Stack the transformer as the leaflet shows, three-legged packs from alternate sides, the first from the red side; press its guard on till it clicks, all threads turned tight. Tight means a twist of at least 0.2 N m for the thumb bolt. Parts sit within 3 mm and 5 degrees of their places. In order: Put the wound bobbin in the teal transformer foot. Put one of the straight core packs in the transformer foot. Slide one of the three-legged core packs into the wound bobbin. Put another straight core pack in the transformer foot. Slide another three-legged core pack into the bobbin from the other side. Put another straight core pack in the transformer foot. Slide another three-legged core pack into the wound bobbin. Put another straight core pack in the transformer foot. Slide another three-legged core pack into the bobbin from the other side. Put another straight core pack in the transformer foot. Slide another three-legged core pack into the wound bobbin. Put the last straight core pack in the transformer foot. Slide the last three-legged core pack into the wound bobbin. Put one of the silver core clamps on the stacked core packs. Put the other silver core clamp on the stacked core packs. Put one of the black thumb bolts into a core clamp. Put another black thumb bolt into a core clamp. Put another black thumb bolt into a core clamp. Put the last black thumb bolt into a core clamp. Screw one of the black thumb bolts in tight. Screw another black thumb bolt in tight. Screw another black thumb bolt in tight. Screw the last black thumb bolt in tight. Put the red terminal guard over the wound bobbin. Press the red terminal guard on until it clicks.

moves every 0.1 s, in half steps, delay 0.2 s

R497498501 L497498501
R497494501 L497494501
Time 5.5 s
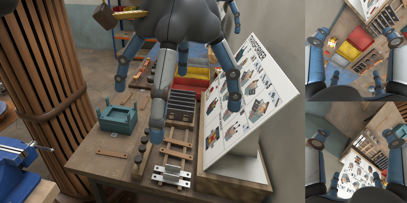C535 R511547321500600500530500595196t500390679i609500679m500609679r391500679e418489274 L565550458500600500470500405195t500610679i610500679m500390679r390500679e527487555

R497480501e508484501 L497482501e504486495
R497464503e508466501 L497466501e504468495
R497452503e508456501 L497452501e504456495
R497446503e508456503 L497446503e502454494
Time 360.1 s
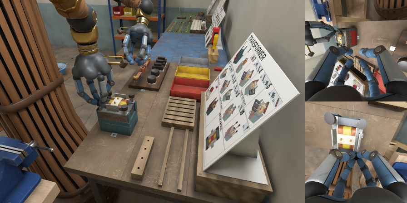C535 R451596389500600500417500445015t500483679i518499679m501518679r483500679e438465306 L480585454483571432444550566035t500528679i527500679m500472679r472500678e444527594

R496504499501600498500r506500497e481550474
R498504499500600500500r506499497
R498504499500600500500m499496498
R498504499500600500500e482550479
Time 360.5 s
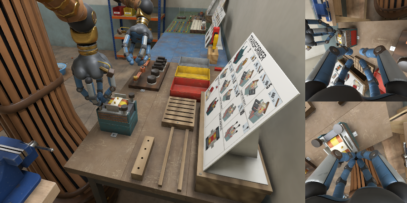C535 R451597389500600500400500506012t500484677i516499677m501516677r484500678e434472301 L480585453483571432444550566035t500528679i527500679m500472679r472500678e444527594

R496504499500600500500r505499498
R496504499501600498500
R496504499501600498500i495502498e476558483
R498504499500600500500i495501498r505500497
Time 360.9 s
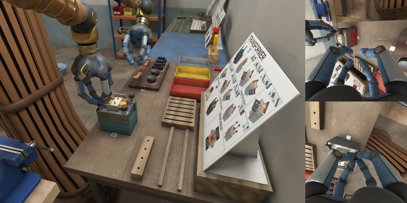C535 R451596389500600500439500580011t500484677i515499677m501515677r485500677e428486295 L480585454483571432444550566035t500528679i527500679m500472679r472500678e444526594

R498506499500600500500
R498506499500600500500m500497498e480554491
R496506499500600500500t500502499i494501497m500496498r506500497
R496506499500600500500t500503499i493501497m500495498r507500497
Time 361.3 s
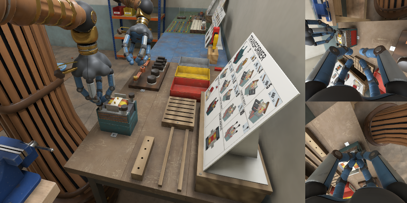C535 R451596389500600500501500600009t500485677i515499677m500514676r486500677e425495293 L480585454483571432444550566035t500528679i527500679m500472679r472500678e444527594

R496506499500600500500t500504498i492501496m500493497r508500496
R496506499500600500500t500504498i491501495m500492496r510500495e475560498
R496506499500600500500i490501494m500491495r511500494
R496506499500600500500t500504498i489501494r512500494
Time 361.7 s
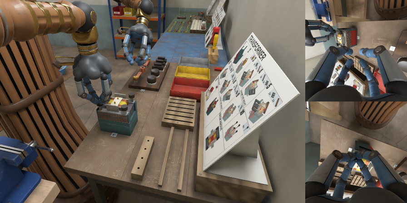C535 R451596389500600500577500564007t500487676i514499677m500514676r485500677e418510291 L480585454483571432444550566035t500528679i527500679m500472679r472500678e444527594

R496506499500600500500t500505497i488501493m500489494r513500493e473564505
R496506499500602500500i487501492m500488493r514500492
R496506499500604500500t500506496i486501491m500487492r515500491
R496506501500604500500t500507496i484501491m500486492r516500491e469570515
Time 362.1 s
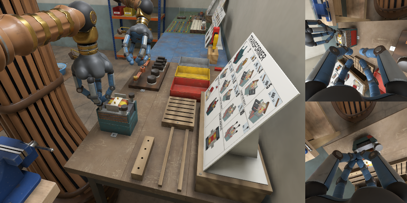C535 R451596389500600500600500503007t500487676i514499677m500514676r486500677e414520292 L480585454483571432444550566035t500528679i527500679m500472679r472500678e444527594

R496506501500604500500i483501490m500485491r517500490
R496506501500606500500t500508495i482501489m500484490r518500489e467570520
R496506501501606498500t500509494i481501488m500483489r519500488
R496506501501604498500t500510494i480501487m500482488r521500487
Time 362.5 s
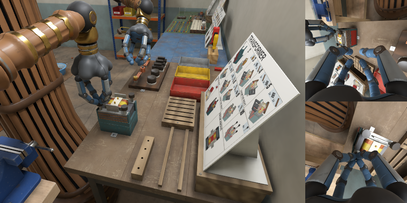C535 R451596389500600500572500431007t500488676i514499677m500514677r486500677e407536295 L480585454483571432444550566035t500528679i527500679m500472679r472500678e444527594

R497506501500590500500t500510493i479501486m500480487r522500486e472566533
R497506501500552500500t500511493i478501486
Ri477501485m500478486r524500485
Rt500513492i476501484m500477485r525500484
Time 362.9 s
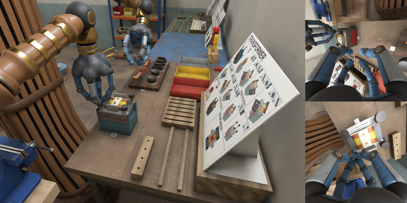C535 R451596389500600500501500400006t500488676i514499677m500513677r486500677e400552302 L480585454483571432444550566035t500528679i527500679m500472679r472500678e444527594

Rt500513491i475501483m500476484r526500483
R497506501500506500500i476501483m500477484r525500483e501496496
R497500501500520500500t500507496i484501490m500485491r516500490e506486489
R497498501502512501500t500498501i497501498m500498499r503500498e512474485
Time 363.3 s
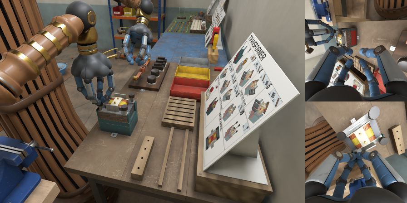C535 R451596389500600499498499400006t500488676i514499677m500513677r486500677e400552302 L480585454483571432444550566035t500528679i527500679m500472679r472500678e444527594

R497498501503464499500t500493503i505501502m500506502r495500502e519452475
R497498501501418498500t500492503i506501502m500507502r494500502
R497498501500400500500i507500502m500508502r493500502e531430473
R498498499500396500500t500498501i503500501m500504501r496500501
